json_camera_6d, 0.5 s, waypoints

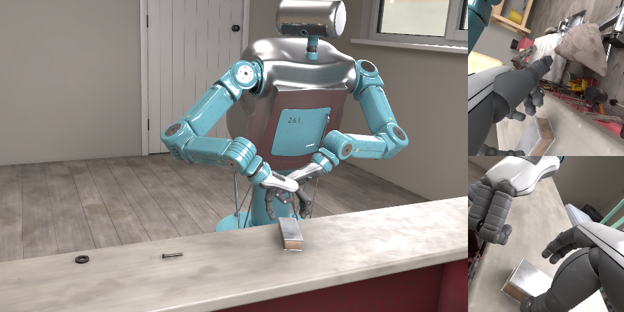R 143 156 1315, 13 92 37, 99 -13 -4, 65, tips 15 7 124, 21 87 125, 4 88 125. L 173 150 1394, -11 99 -9, 99 12 2, 0, tips 65 -96 80, 22 -61 92, 5 -62 96. Camera 557, 4 -96 -27
{"right": {"position": [0.143, 0.156, 1.315], "rotation": [-0.015, -0.370, 0.929, 0.991, -0.130, -0.035], "gripper": 0.065, "thumb": [0.015, 0.007, 0.124], "index": [0.021, 0.087, 0.125], "middle": [0.004, 0.088, 0.125]}, "left": {"position": [0.173, 0.150, 1.394], "rotation": [-0.031, 0.085, 0.996, 0.993, 0.116, 0.021], "gripper": 0.000, "thumb": [0.065, -0.096, 0.080], "index": [0.022, -0.061, 0.092], "middle": [0.005, -0.062, 0.096]}}

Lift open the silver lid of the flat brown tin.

{"right": {"position": [0.146, 0.190, 1.324], "rotation": [-0.015, -0.368, 0.930, 0.991, -0.130, -0.036], "gripper": 0.048, "thumb": [0.015, 0.016, 0.124], "index": [0.021, 0.077, 0.125], "middle": [0.004, 0.079, 0.125]}, "left": {"position": [0.131, 0.172, 1.383], "rotation": [-0.030, 0.100, 0.995, 0.993, 0.114, 0.019], "gripper": 0.000, "thumb": [0.064, -0.096, 0.080], "index": [0.022, -0.061, 0.092], "middle": [0.005, -0.062, 0.096]}}
